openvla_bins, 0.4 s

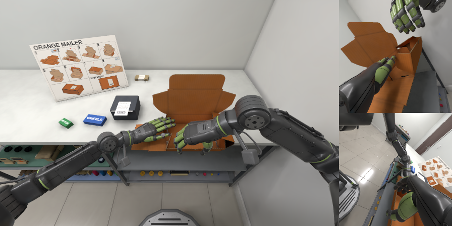R 74 128 458, -7 67 74, -99 -12 1, 59, tips 15 10 124, 21 83 126, 4 84 125, -13 85 122, -28 86 109. L -42 122 620, 50 43 75, -70 71 7, 29, tips 56 -104 74, 27 -143 97, 5 -153 102, -18 -145 97, -40 -123 85. Base. Head 0 47. Camera 1337, 0 -68 -73

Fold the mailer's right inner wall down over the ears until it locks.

105 171 147 144 139 119 159 128 128 128 128 128 128 128 128 128 128 128 128 128 128 128 130 129 122 108 137 122 79 128 128 128 128 128 128 128 128 128 128 128 128 128 128 128 128 128 128 128 128
